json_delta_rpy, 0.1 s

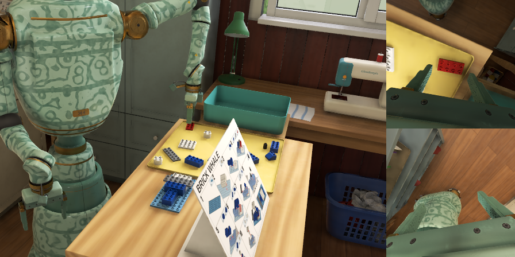R 358 -203 713, 0 0 -100, 0 -100 0, 110. L 127 488 854, -1 0 -100, -76 65 0, 76. Base. Camera 1485 -445 1579, -74 52 -43, 55 84 7

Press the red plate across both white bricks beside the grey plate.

{"left": {"position": {"x": 0.0, "y": 1.0, "z": -6.0}}}
